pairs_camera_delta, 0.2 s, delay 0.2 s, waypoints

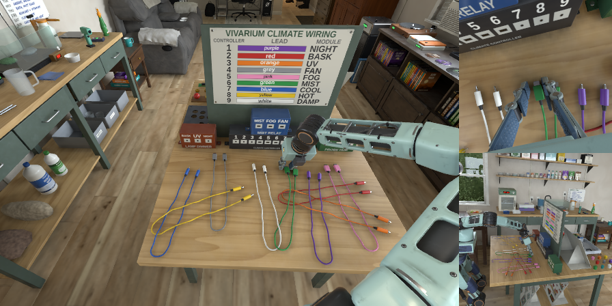R 227 49 872, -1 40 91, 100 -1 2, 28. Base. Camera 668, 0 -72 -70

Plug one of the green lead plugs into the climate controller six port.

position x=+0 y=+3 z=-3 rotation rx=-0.1 ry=+0.6 rz=+0.4 | base forward=-1 left=+0 turn_left=+0.0
